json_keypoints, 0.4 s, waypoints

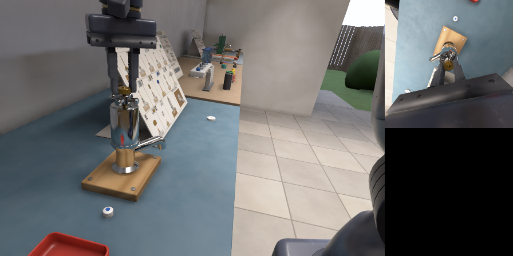R 446 -272 1068, -1 0 -100, 90 44 -1, 23. Camera 353 172 1194, -10 -90 -42, -99 6 11
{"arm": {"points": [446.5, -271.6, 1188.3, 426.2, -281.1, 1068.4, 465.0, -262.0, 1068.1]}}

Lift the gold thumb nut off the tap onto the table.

{"arm": {"points": [446.9, -271.6, 1190.5, 438.8, -278.4, 1070.5, 453.8, -264.8, 1070.4]}}
